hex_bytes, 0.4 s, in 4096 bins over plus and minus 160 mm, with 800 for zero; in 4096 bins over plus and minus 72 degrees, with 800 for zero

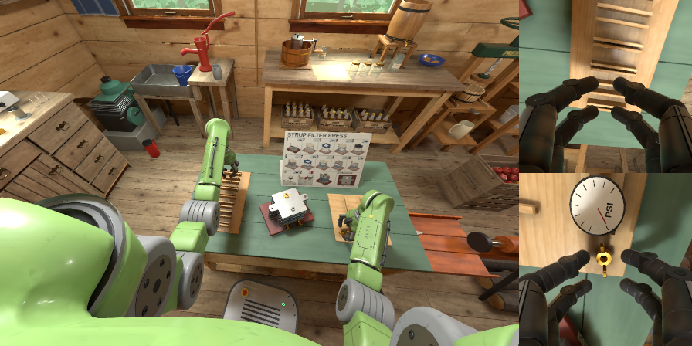R 384 778 264, 0 100 0, 8 0 -100, 32, tips 18 -23 147, 18 24 147, -18 24 147, -18 -24 147. L -148 669 501, 0 100 0, -100 0 1, 14, tips 18 15 146, 18 -15 146, -18 -15 147, -18 15 147. Base. Camera 840, 0 80 60, 100 0 0

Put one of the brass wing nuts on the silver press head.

8047E991B7FC7FE7B8E6B80088E7CD8007477C08007407C08008B87C0800800800800800800E2F800800800800800800800800800800800800800800800
